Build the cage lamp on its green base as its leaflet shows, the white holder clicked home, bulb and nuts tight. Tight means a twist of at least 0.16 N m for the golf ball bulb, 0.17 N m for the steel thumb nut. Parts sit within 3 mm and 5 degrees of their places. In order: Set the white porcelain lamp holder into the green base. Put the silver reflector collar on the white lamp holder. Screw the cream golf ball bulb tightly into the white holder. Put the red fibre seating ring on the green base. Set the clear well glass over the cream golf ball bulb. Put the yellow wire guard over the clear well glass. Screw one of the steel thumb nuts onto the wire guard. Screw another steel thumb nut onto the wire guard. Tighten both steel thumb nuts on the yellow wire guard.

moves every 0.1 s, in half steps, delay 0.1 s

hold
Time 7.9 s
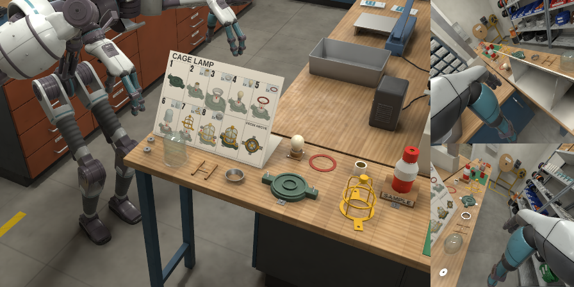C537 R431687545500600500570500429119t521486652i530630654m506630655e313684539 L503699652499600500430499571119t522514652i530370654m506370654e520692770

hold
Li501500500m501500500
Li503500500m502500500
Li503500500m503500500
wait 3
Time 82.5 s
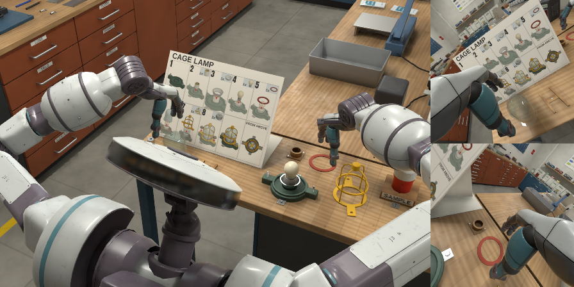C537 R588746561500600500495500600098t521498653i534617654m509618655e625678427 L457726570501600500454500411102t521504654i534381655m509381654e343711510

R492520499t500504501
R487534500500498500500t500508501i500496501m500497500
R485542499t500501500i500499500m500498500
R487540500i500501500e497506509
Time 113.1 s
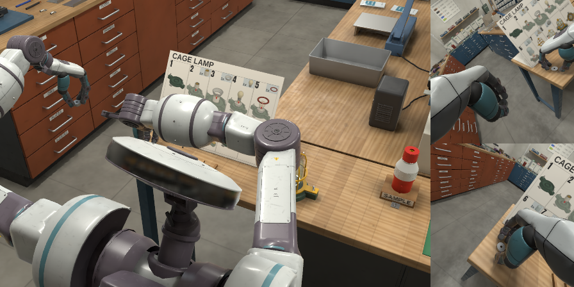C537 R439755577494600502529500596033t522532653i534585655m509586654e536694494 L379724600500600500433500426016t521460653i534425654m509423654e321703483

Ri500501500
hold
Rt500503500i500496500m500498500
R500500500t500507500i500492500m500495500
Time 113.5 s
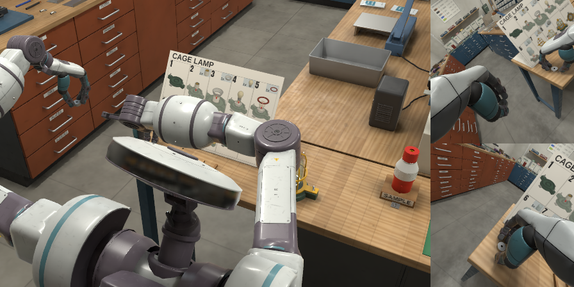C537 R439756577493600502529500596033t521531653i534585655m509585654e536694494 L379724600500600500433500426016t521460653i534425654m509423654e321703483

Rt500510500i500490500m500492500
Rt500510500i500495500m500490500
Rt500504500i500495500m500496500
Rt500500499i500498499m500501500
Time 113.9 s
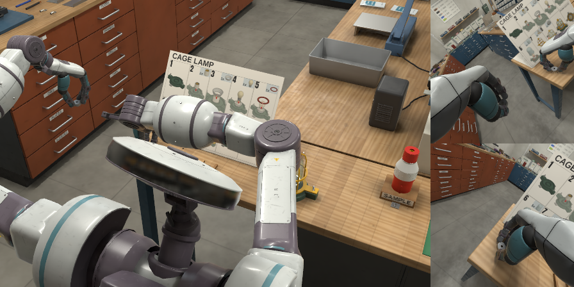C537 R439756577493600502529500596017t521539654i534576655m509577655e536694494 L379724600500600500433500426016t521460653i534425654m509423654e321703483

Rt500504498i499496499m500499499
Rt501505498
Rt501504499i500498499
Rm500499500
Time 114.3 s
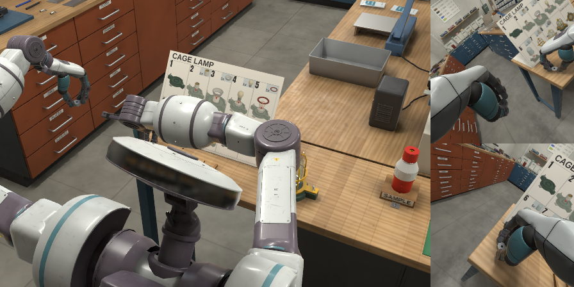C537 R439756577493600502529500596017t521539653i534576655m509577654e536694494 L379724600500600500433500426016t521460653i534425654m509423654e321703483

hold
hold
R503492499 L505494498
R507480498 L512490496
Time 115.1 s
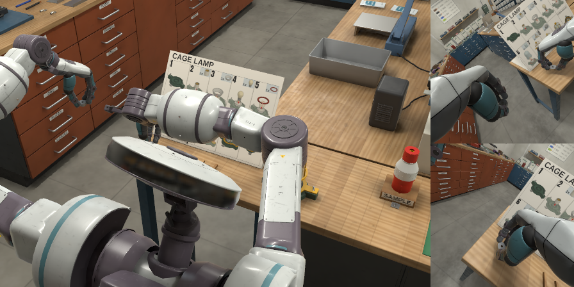C537 R443747576493600503529499596017t521539653i534576654m509578654e540690493 L386723597500600500433500426016t521460653i534425654m509423654e321703483

R569410472498502499500 L606510457499498497500
R569410472 L611512456499498497500
R569410472t501504499m500498499 L609514456499496497500
R569412472t501505499i499497499 L609514456
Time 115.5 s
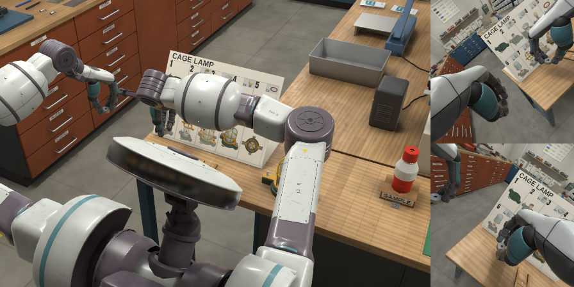C537 R457729570493600503530500595017t521539653i534576654m509578654e553681488 L408725588500600499434500425016t521460653i534425654m509423654e323703485

R575416469 L608514458499498497500
R580428467e540478478 L610514458t502495499i499502500m500502499e523498536
R587446465e576482459 L608514458499498497500
R594466461499500502500 L613512455
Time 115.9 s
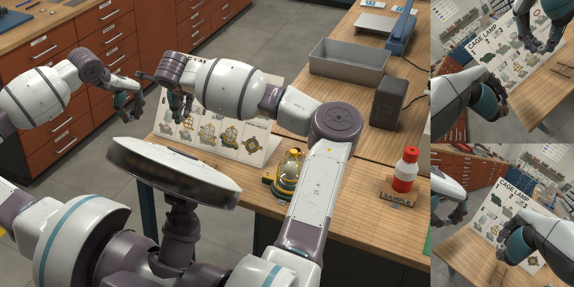C537 R472713563494600502531500595017t522539653i534576654m509577654e566673482 L429728580501600499436500424016t522460653i534424655m509423654e326704491

R605482456 L617516452498498499500
R608494453 L612514455498498499500
R609500456498502499500 L609514456499498497500
R607500455 L606514457499498497500e554502557
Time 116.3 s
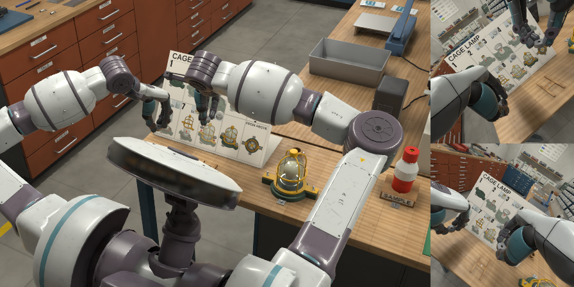C537 R493710554493600503530499595017t522539653i534576654m509577654e585672471 L453730571502600498437500422016t523460653i534424655m509423654e334704501

R607500455 L606514457499498497500e562500560
R608500453 L609512456499498497500e569500563
R610500454 L611512456e574498562
R608502453 L609512456501498498500t500496499i500503499
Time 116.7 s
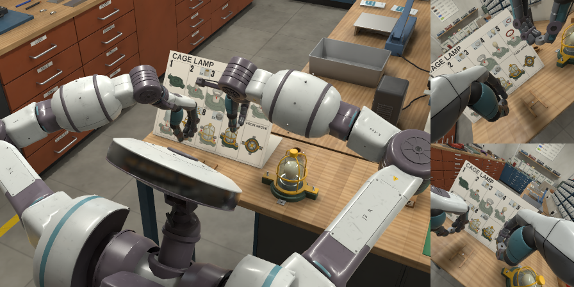C537 R515710545493600503531499595017t522539653i534576654m509577654e603676457 L475733562503600497438500421016t523460653i534424655m509423654e346705513

R607500455t500504500 L609514456501498498500
R608502453i500498500 L607516455498498499500
R607498455498502499500t500503499 L608514458498498499500e596502557
R608500453e556516407 L608514458e602496553
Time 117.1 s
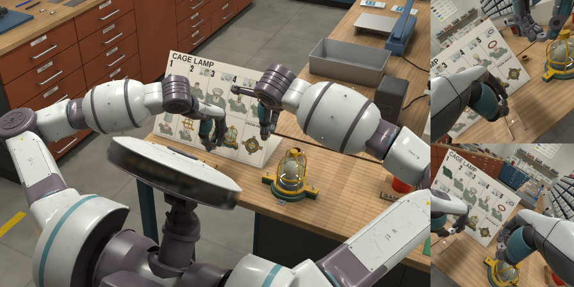C537 R537710536493600503531500595017t521539654i534576655m509577654e618680439 L497736554504600496439499420016t522460653i534425655m509423654e363705526

R608500453e551516404 L609514456501498498500e604496547
R605500454e547518404 L609512456501496498500
R598510458e540524410 L607514455
R587524463 L601516459499498497500
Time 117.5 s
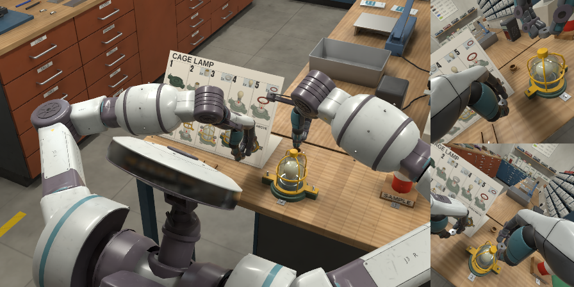C537 R558710527493600502532500595017t521539653i534576655m509577654e629683420 L519739545504600496441500419016t522460653i534425655m509423654e384705536

R565548472 L586520467
R540570482500502500500 L566522475t499496499
R518594491t500504499i499497499 L540520484
R505604498e507542486 L517516493501498498500
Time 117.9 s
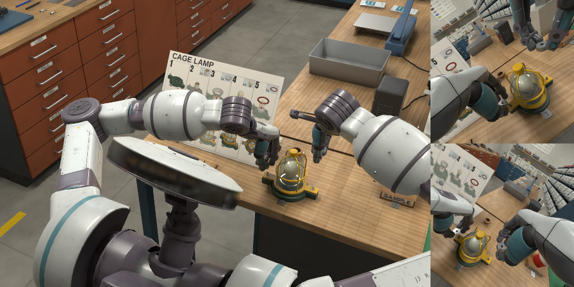C537 R570721522493600502533500595017t521539653i534576655m509577654e635691407 L535743539505600496442499419016t522460653i534425655m509423654e403707541

R498598499e506536489 L505510498
R498582499
R499558497t501504499
R500534500i500498500
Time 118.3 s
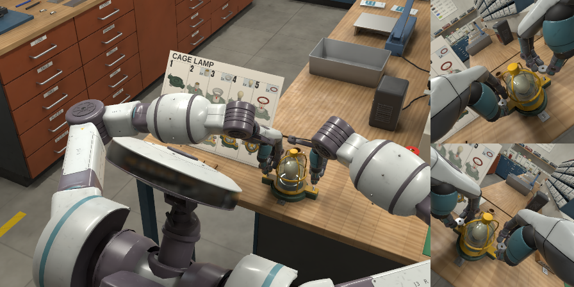C537 R571740522493600502533500594017t521539653i534575655m509577654e636699404 L537745538506600496442500418016t521460653i534425655m509423654e406708542

R500514500
hold
hold
hold
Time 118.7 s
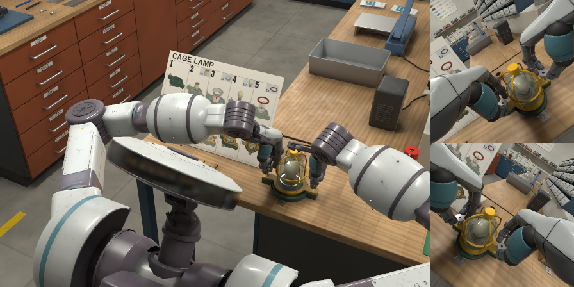C537 R571743522493600502533500594017t521539653i534576655m509577654e637701404 L537745538506600496442500418016t521460653i534425655m509423654e406708542

R498502499 L499500502
R498504499 L497500501
R498508499 L497504501
R500508500 L497506501
R500510500 L499510502e498496499
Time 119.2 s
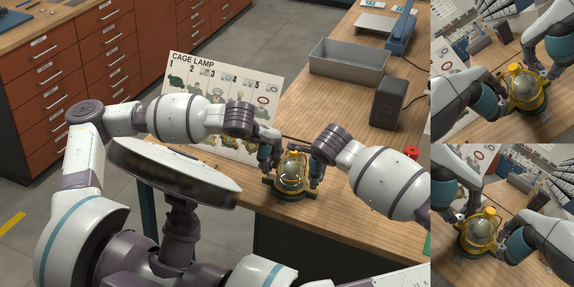C537 R570744522493600502533500594017t521539653i534576655m509577654e637701404 L537745538506600496442500418016t521460653i534425655m509423654e405708541

R500510500 L500508500
R500508500 L500506500
hold
hold
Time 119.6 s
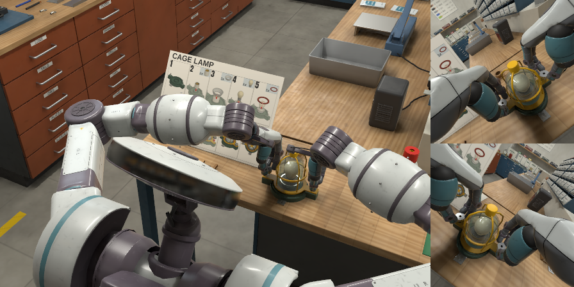C537 R570746521493600502533500594017t522539653i534576655m509577654e637702404 L536747538506600496442500418016t521460653i534425655m509423654e405708541

hold
R500502500t501506499i499496498m500498499 L500504500t501492498i499504499m500503499
R500506500t501508498i499495498m500497498 L500506500t501489497i499505499m500505499
R500510500m500497499 L500510500t501488497
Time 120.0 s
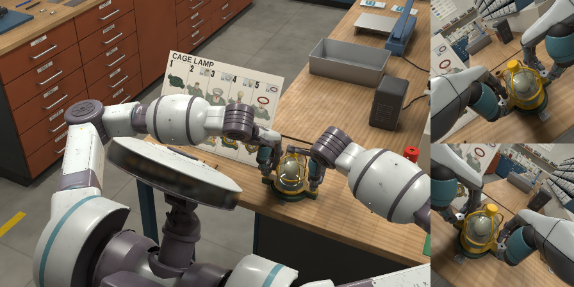C537 R570746522493600502533500594017t522539653i534575655m509577654e637702404 L536747538506600496442500418016t521460653i534425655m509423654e405708541

R500510500t501506499i499497499m500498499 L500508500t501491498i499504499m500504499
Rt500502500i500499500m500499500 Lt500498499i500501499m500501499
R500500500499502502500t500499500i500501500m500501500 Lt500501500i500499500m500500499
R501502498502508505500 L497502501497492497500t500501500m500499499
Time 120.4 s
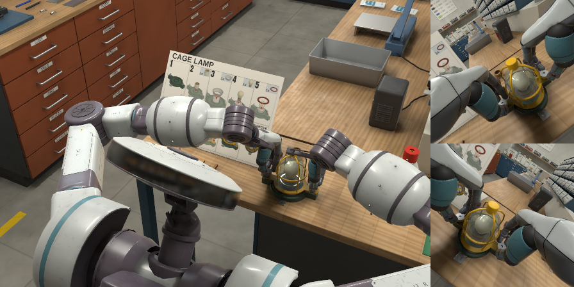C537 R570748522493600502533500594017t521539653i534575655m509577654e637703404 L536748538506600496442500418015t521460653i534425655m509423655e405709541

R501504498505514510500t500499500i500501500m500501500 L497504503493484491500t500501500i500499500m500499500
R503504497506518513500t500499500i500501500m500501500 L495504502491480488500t500501500i500499500m500499500
R501502496504520512500i500501500m500501500 L491504501493482489500t500501500m500499500
R486502491504514508500t500498500i500502500m500502500 L470502500496488492500t500503500i500498500m500498500
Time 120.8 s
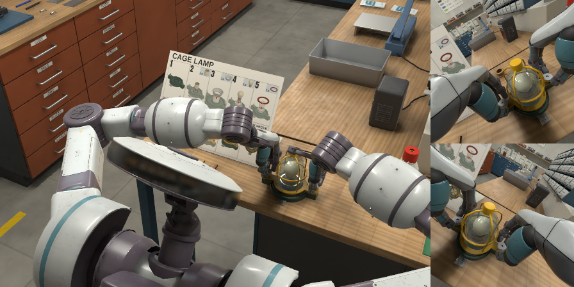C537 R570748521488599506540500591020t521538653i534577655m509579654e637704402 L536749539511599493450499413019t521462653i534423655m509421654e403711541

R478500484t500499500 L457500495t500502500i499498499m500499500
R503500473e506494470 L487500483m500501500e490496499
R536500470i499498499m500496499 L532500471i498507498m500501500e542494508
R546500497m500493498 L556498492i498512498e557496512
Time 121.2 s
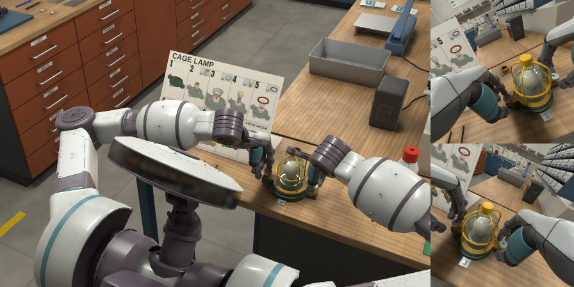C537 R569748519485598508546500589028t521536653i535583656m509586655e638705400 L532749538516598492455500411027t521464653i535411656m509420654e398713540

R534502531i497489498m500496499 L548498521i499513497e540500508
R490502547i498489498 L509500535i499506499e496500501
R454500541i500498499 L463500533i500498501e454500492
R444498502i500503500m500501501 L438500508e441500488
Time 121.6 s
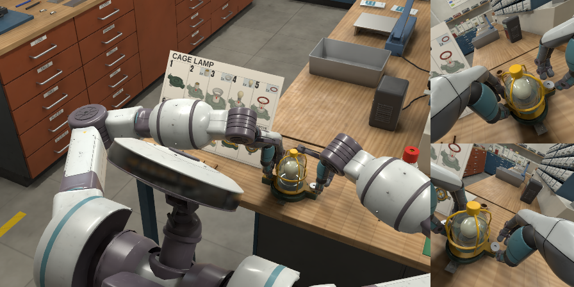C537 R575748522484598508546500589022t519535653i533577654m509579653e638705400 L540749540514599492454499411024t523467654i533424653m509421654e406712541

R463500466t507506500 L445500481t496493499i501497501e453500490
R512502449500500500500t504505499 L495500460i501498500e502500501
R550502456t501501500m500495499 L546498459t500499500e549500511
R553502493m500489497 L566500487i500506498e566500513
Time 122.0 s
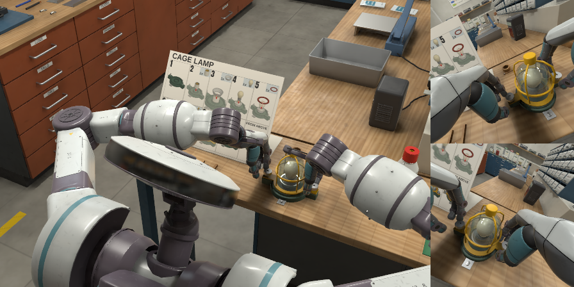C537 R568748520485599508546499589028t522536653i533580654m509589657e637704401 L530749539516598492455500410025t521464653i534414656m509421654e397712540

R534504531m500494498 L550500520t500501500i499510498e542500508
R486502550i499492499m500499500 L506500536i499503499e496500501
R451500542i500498500m500501500 L460500535m500501500e458500492
R445498500i501500500 L439500506i500499500e436502488
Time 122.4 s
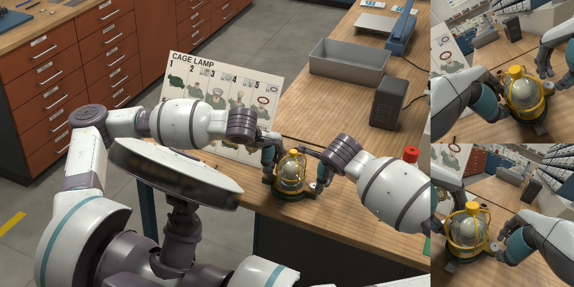C537 R575748522484598508546501589024t520535653i533580654m509578654e638705400 L540749540514599492454499411026t523467654i534421654m509421654e406712541

R466498465i500501500m500501500 L446500479t495493498e451500489
R514502450t503504499i500501500 L497502461t498496499m500499500e502500501
R550502456t501501499 L546500461t500499500e549500511
R553504493m499489497 L563502489i500506499e566500513
